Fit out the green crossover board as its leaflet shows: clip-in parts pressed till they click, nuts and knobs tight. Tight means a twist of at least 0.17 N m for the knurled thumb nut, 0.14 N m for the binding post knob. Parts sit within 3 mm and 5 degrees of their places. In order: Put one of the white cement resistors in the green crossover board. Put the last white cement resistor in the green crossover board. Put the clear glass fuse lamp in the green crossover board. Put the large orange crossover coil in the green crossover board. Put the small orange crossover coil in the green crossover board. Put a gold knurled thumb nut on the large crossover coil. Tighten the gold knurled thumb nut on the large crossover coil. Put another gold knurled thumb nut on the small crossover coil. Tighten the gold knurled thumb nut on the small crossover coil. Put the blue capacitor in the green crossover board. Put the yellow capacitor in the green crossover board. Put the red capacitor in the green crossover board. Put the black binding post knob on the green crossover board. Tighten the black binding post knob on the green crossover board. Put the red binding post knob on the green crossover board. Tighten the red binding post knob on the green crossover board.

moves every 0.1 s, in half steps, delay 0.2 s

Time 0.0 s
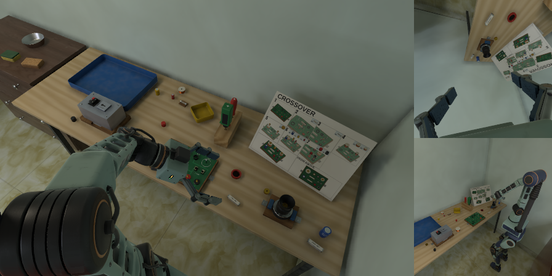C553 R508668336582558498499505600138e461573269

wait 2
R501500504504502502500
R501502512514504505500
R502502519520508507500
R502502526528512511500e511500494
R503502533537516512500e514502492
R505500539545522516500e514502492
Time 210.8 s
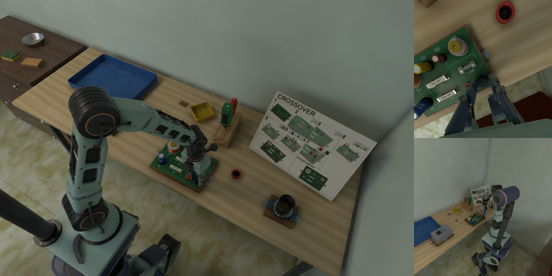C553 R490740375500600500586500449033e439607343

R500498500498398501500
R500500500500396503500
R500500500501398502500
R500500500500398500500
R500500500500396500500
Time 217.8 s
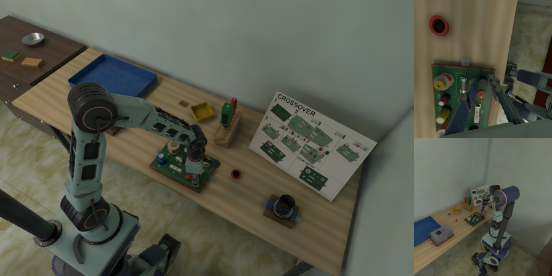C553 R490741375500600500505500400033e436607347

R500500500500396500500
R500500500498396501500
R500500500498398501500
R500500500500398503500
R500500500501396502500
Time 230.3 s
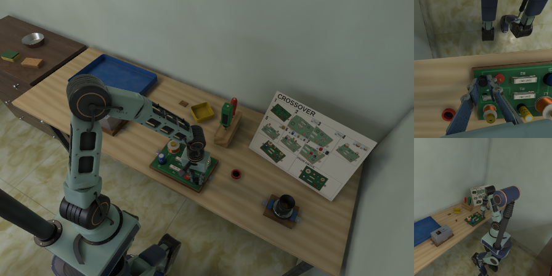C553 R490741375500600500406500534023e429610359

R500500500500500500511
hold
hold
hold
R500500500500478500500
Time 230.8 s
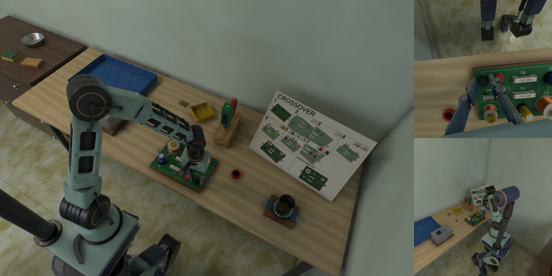C553 R490741375500600500406500534034e429610359

R500498500500440500500
R500496500500414500500
R502498499500406500500
R502498499500406500500
R500496500498406501500
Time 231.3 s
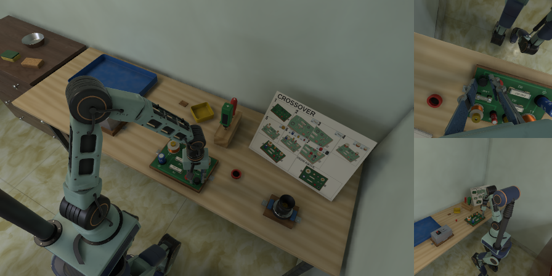C553 R490741375500600500401500485034e431609356

R500496500498404501500
R501498502501404502500
R500496500501406502500
R500496500498406501500
R500496500498404501500
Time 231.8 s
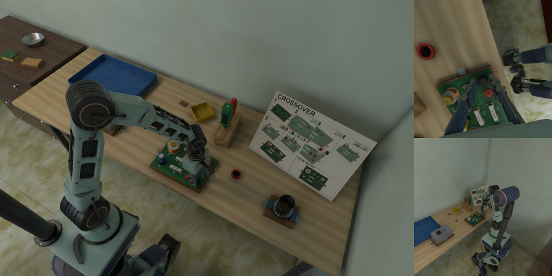C553 R490740375500600500458500409034e434607349

R500498500501404502500
R499498498501406502500
R500496500500404500500
R500496500500406500500
R500498500498406501500
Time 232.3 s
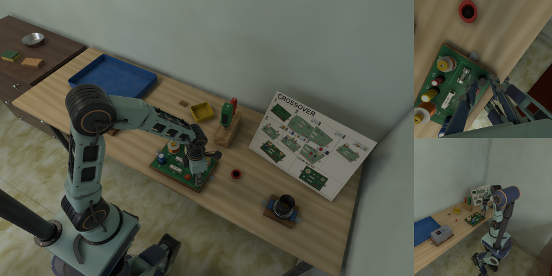C553 R490739375500600500547500412034e436607345

R498488504498424501500
R493472513500456500500
R482466532500476500512
R470472559500474500500
R461478578500468500500
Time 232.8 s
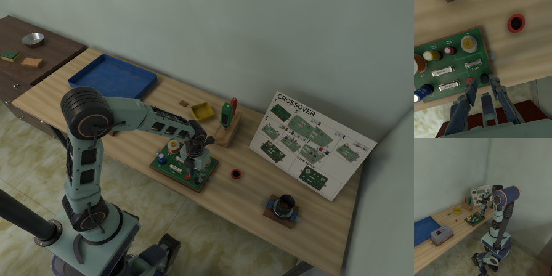C553 R488733379500600500588500453034e434605342

R460478582500468500500
R461478583500466500500
R463480587500464500500
R465482585501466502500
R462484585501466502500
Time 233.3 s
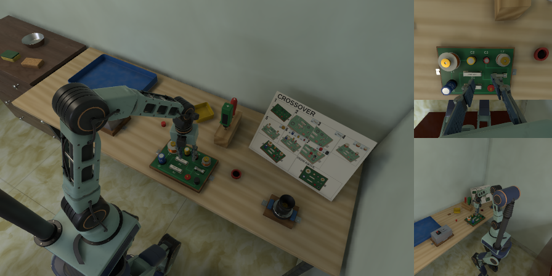C553 R477727401501600500599499484046e431606347

R460488586500466500500
R459496585500466500500
R456502584501466502500
R455506583501466502500
R454512581500464500500
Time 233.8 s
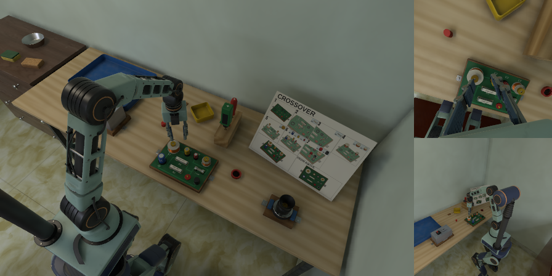C553 R466725424500600499599500516046e432610357

R453518579502464499500
R453524577503466500500
R453526577503466500500
R453532574500466500500
R457536566500468500500
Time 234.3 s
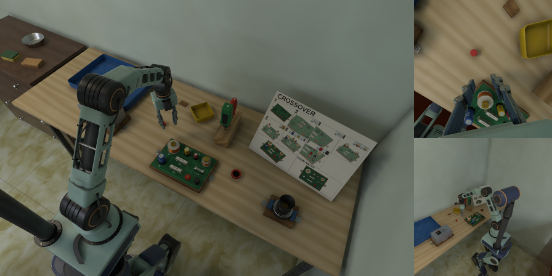C553 R452730446500600500587500549046e434618371

R466536551503474500500
R479532531503486500500
R488522517503494500500
R496512508
hold
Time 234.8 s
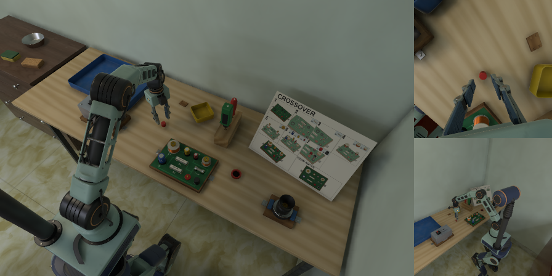C553 R444739458500600500576500565046e434627382

R502500499500500500500
hold
hold
R502518499
R502534499
R502538499
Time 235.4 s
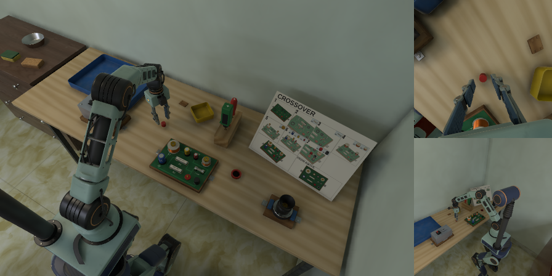C553 R444739458500600500576500565046e434627382

R500528500
R499516498
hold
hold
R500500500500500500460
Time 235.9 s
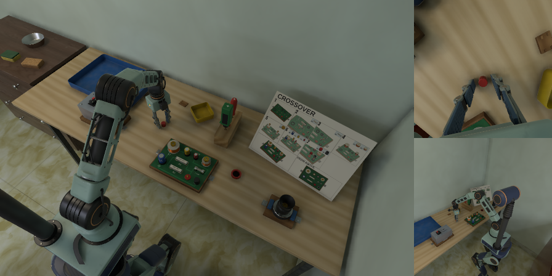C553 R444747458500600500576500565046e435630384

R500500500500500500460
R500500500500500500460
R500500500500500500466
hold
hold
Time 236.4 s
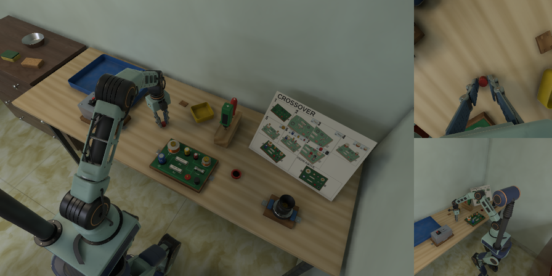C553 R444747458500600500576500565023e435630384

R500498500
R500482500
R500466500
R500456500
R500456500
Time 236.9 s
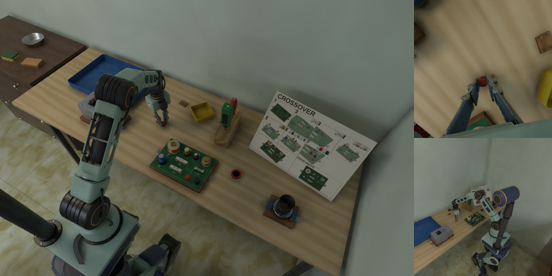C553 R444744458500600500576500565023e435628383

R500472500
R500490500
hold
hold
R511492481506502505500
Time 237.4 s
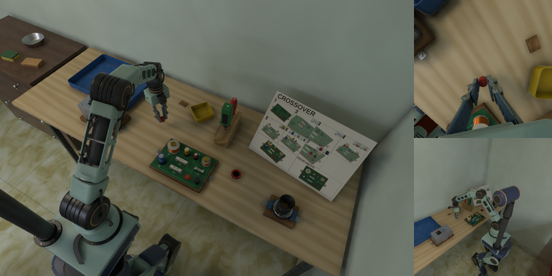C553 R444737457500600500576500565023e434626381

R521482459513502510500
R531472436519502515500
R535470425522504519500
R540466414520504520500
R542464410518504517500
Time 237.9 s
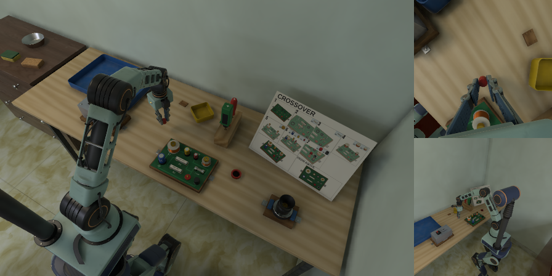C553 R449733447492599512577499563023e439616364

R542464410513504513500
R540466408509504511500
R538474405502504506500
R538484402497504500500
R535504405491504495500
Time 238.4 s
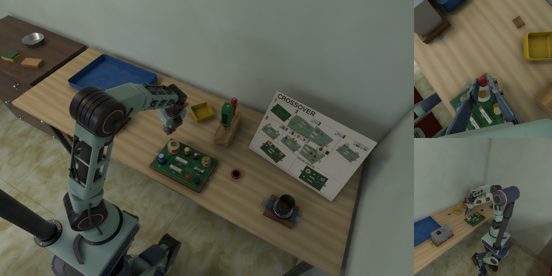C553 R461723423481595526580500560023e437606341

R538520405485504491500
R541524405480504487500
R544524406476504486500
R544526413473504485500
R540530421473504485500
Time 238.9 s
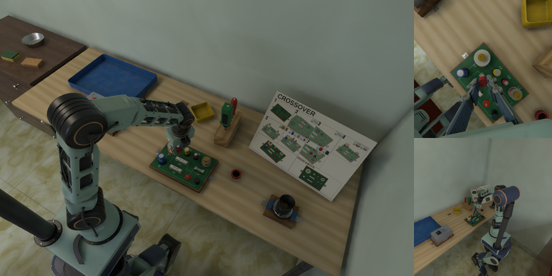C553 R472726397489598517583499556023e432603334

R528532445481502489500
R517530469
R507518487496500495500
hold
hold
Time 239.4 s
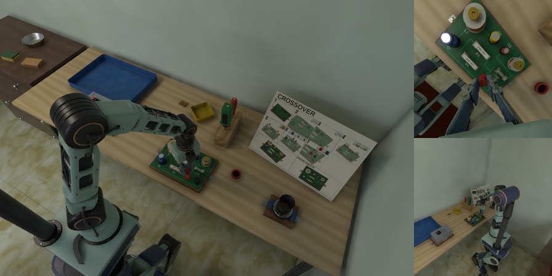C553 R480734381498600502584501555023e434604336

hold
R500508500498500501500
R497514500497500500500
R497516500
R499512498
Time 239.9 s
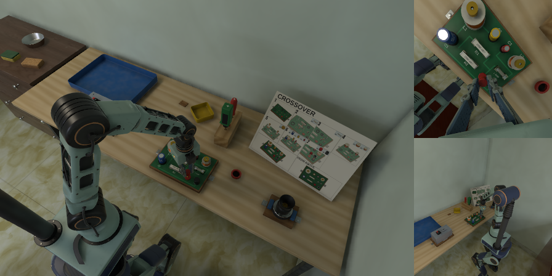C553 R480735381499600501584500555023e435605336

R502508499
R500508500
R500508500e512502499
R500508500
R500508500
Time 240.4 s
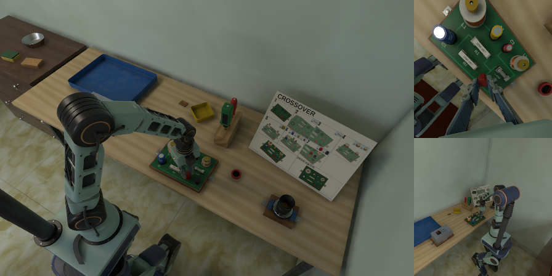C553 R480738381500600500584500555023e437605337

R500508500
hold
R501502502
hold
hold
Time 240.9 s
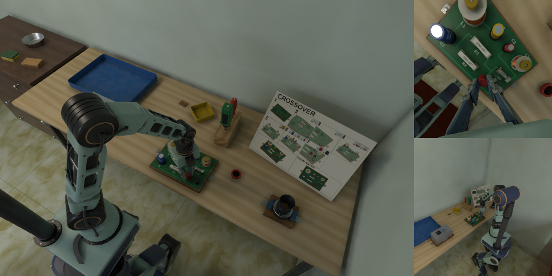C553 R480740381500600500584500555023e438606337

R501502502500542500500
R501502502499586498500
R501502502499598498500
R501502502502600499500
R501502502502602499500
R501502502500602497500
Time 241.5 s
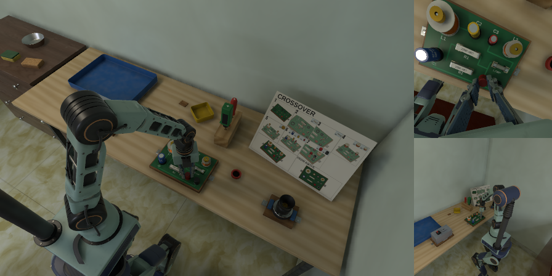C553 R480740381500600500600500498023e436606340

R501502502500602497500
R503502500502600499500
R502502499500602500500
R500502500499602498500
R500502500500602497500
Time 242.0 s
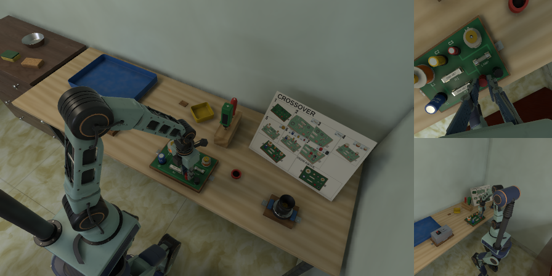C553 R480740381500600500564501423023e434605342

R502502499499600498500
R502502499500600500500
R500500500500600500500
R500500500499600498500
R500500500500600497500
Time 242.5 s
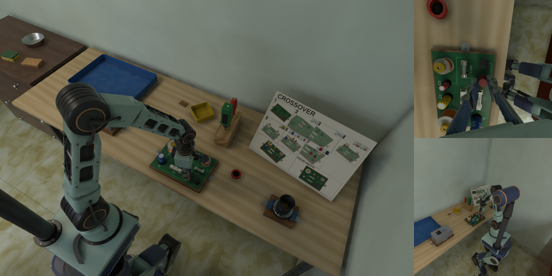C553 R480740381500600500464500407023e431606346

R500500500499602498500
R500500500500600497500
R500500500500598497500
R500500500500600497500e495502506
R500500500500600497500
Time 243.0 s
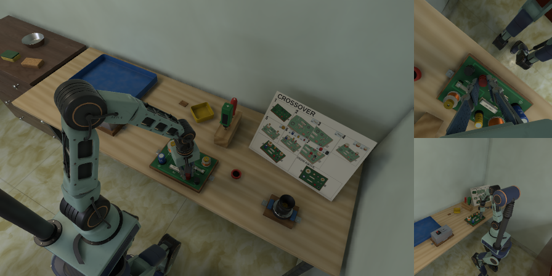C553 R480740381500600500403500476023e429606350

R500500500500600497500
R500500500500598497500
R500500500500592497500
R500500500500556497500
R500500500499518498500
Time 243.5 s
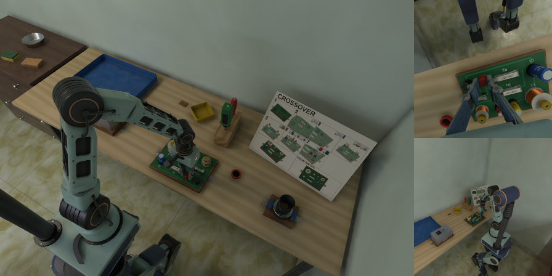C553 R480740381500600500424500566023e426606352

hold
hold
R500500500500502500510
hold
hold
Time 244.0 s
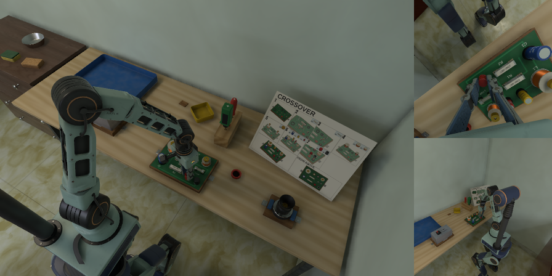C553 R480740381500600500436500577023e426606353

hold
R500500500500492500500
R500500500498454501500
R500500500498416501500
R500500500500398500500
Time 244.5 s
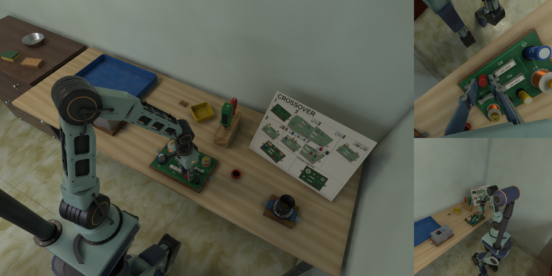C553 R480740381500600500431500573033e426606352

R500500500501394502500
R500500500500396503500
R500500500500398500500
R500500500500394500500
R500500500500396500500
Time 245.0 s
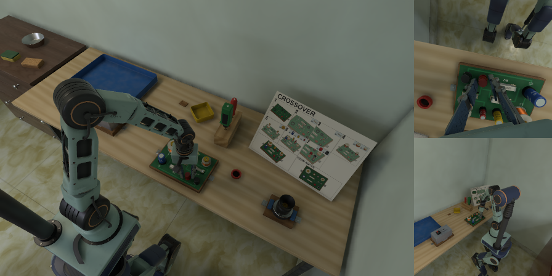C553 R480740381500600500401500485033e429606348

R500500500498396501500
R500500500498396501500
R500500500501396502500
R502500499501396502500
R500500500498396501500
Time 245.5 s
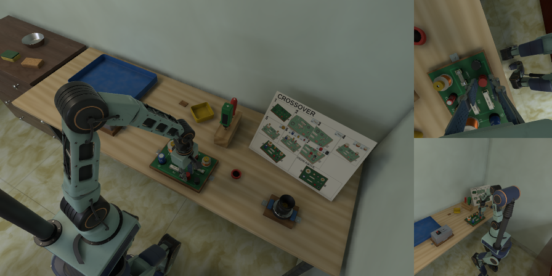C553 R480740381500600500451500413033e431605346

R500500500498394501500
R500500500500396500500
R500500500500394500500
R500500500498396501500
R500500500498396501500
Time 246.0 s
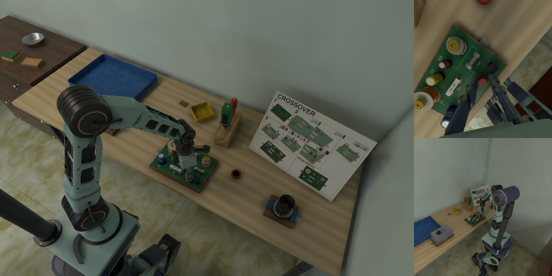C553 R480740381500600500556500417033e434605342

R500500500501396502500
R500500500501394502500
R500500500498396501500
R500500500498396501500
R500500500500396500500
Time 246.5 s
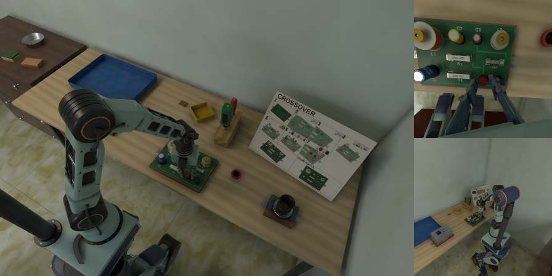C553 R480740381500600500600500493033e436605340

R500500500500396500500
R500500500500396500500
R501500502500396500500e515502481
R500500500500398500500
R502500499498404501500
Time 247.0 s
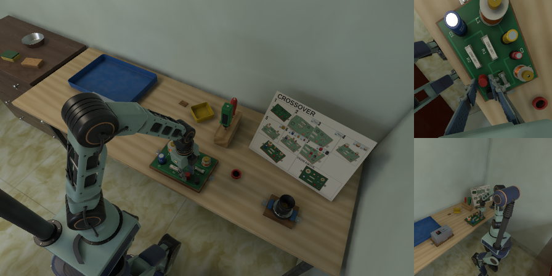C553 R480740381500600500551500586033e440606336

R500500500498440501500
R501500502501480502500
hold
R500500500500502500467
hold
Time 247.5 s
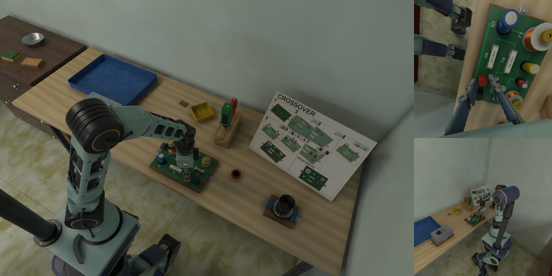C553 R480740381500600500497500600033e442606333

hold
hold
hold
hold
R500500500500506500500
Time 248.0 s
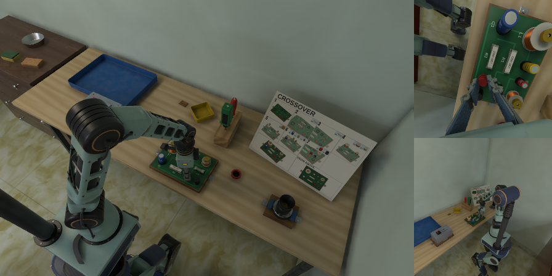C553 R480740381500600500498500600023e442606334

R500500500500544500500
R500500500502584499500
R500500500502602499500
R500500500500606500500
R500500500500604500500
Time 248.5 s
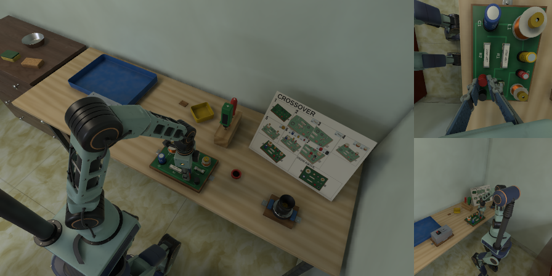C553 R480740381500600500540500592023e440606336

R500500500500604497500
R500500500499604498500
R501500502502604499500
R501500502502606499500
R501500502499606498500
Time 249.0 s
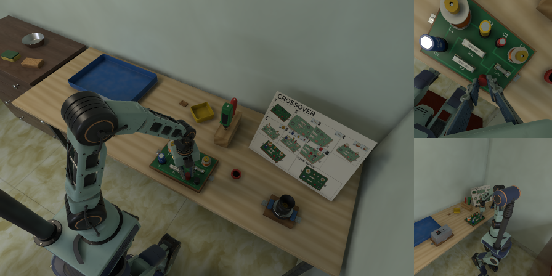C553 R480740381499600500599501516023e437605339

R501502502499606498500
R501502502500604497500
R501502502500602497500
R501502502500604497500
R501502502500604497500
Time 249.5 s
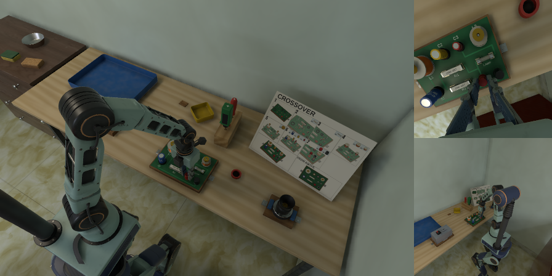C553 R480740381499600500566500425023e434605343

R503502500499606498500
R503502500500604500500
R503502500499604498500
R503502500499604498500
R502502499500604497500
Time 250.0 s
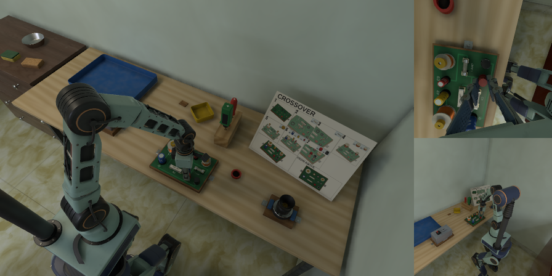C553 R480740381499600500473500404023e432606346

R502502499500602497500
R502502499499606498500
R502502499499606498500e495502509
R502502499500604497500
R502502499502604499500
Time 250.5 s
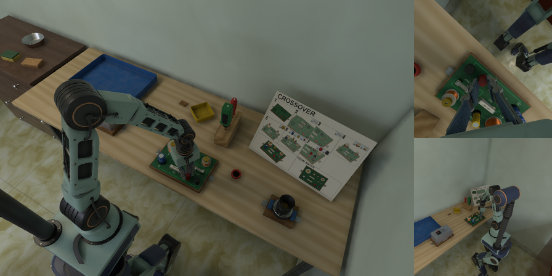C553 R480740381500600500404500472023e429606349

R502502499499604498500
R500502500499602498500
R500502500499598498500
R500502500499562498500
hold
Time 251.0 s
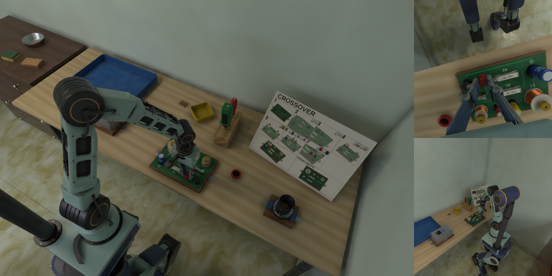C553 R480740381500600501424499565023e426607353

hold
hold
R500502500499500498510
hold
hold
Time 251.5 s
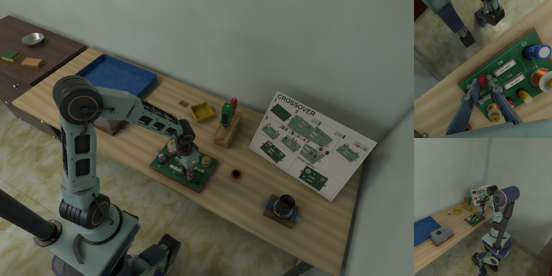C553 R480740381500600500437500577024e426607354

hold
R500500500500476500500
R500500500500434500500
R500500500500404500500
R500498500500396503500
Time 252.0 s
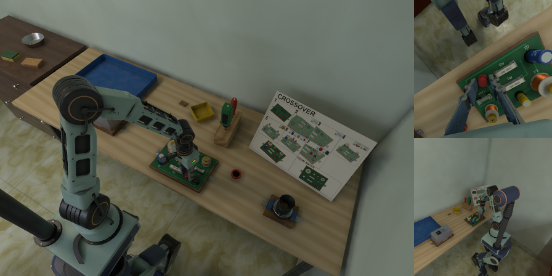C553 R480740381500600500420500560033e427607353

R500498500498396501500
R500500500500398500500
R499500498501398502500
R502500499500396503500
R500500500500396500500
